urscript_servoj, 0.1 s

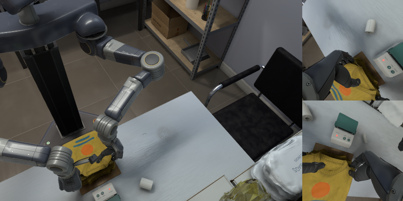R joints 24 92 -102 78 93 -78 72, 485 -75 97, -56 18 -81, 77 -25 -58, 0, tips 15 40 124, 21 54 126, 4 54 125, -13 49 121, -27 50 110. L joints 24 93 -101 86 93 -81 152, 488 54 105, 0 -57 -82, 0 -82 57, 62, tips 15 -8 124, 21 -85 125, 4 -85 125, -13 -86 121, -27 -88 109. Torso joints 509. Base. Camera 888 -49 1070, -48 36 -80, 53 85 7
servoj([0.4113, 1.5991, -1.7750, 1.3616, 1.6179, -1.3687, 1.2611]) # right
rq_move(255) # right
set_thumb([0.015, 0.040, 0.124]) # right
set_index([0.021, 0.054, 0.126]) # right
set_middle([0.004, 0.054, 0.125]) # right
set_ring([-0.013, 0.049, 0.121]) # right
set_little([-0.027, 0.050, 0.110]) # right
servoj([0.4106, 1.6258, -1.7680, 1.4953, 1.6230, -1.4076, 2.6448]) # left
rq_move(91) # left
set_thumb([0.015, -0.008, 0.124]) # left
set_index([0.021, -0.085, 0.125]) # left
set_middle([0.004, -0.085, 0.125]) # left
set_ring([-0.013, -0.086, 0.121]) # left
set_little([-0.027, -0.088, 0.109]) # left
set_torso([0.509])
set_base([0.000, 0.000, 0.0000])

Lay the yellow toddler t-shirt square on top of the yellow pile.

servoj([0.4058, 1.5981, -1.7728, 1.3508, 1.6187, -1.3713, 1.2557]) # right
set_thumb([0.015, 0.046, 0.122]) # right
set_index([0.021, 0.050, 0.124]) # right
set_middle([0.004, 0.052, 0.124]) # right
rq_move(90) # left
set_ring([-0.013, -0.085, 0.121]) # left
